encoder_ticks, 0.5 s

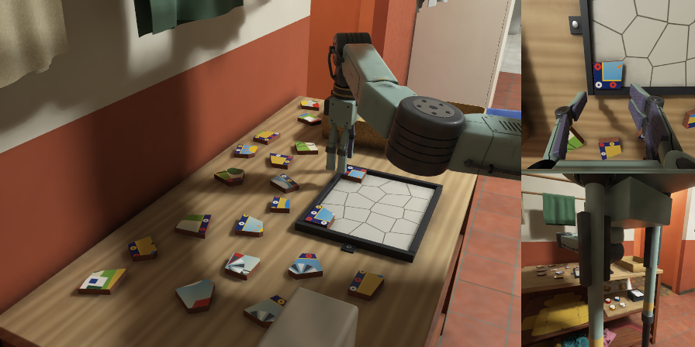R joints -15 97 85 93 82 95 121, 686 -284 49, 0 0 -100, 33 95 0, 67. Torso joints 554. Base. Camera 707 776 560, 14 -87 -47, -99 -16 0
1875,3154,3013,3103,2985,3127,3423,67,554,0,0,2048

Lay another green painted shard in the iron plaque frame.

2050,3148,3055,2703,3017,3129,3553,87,554,0,0,2048
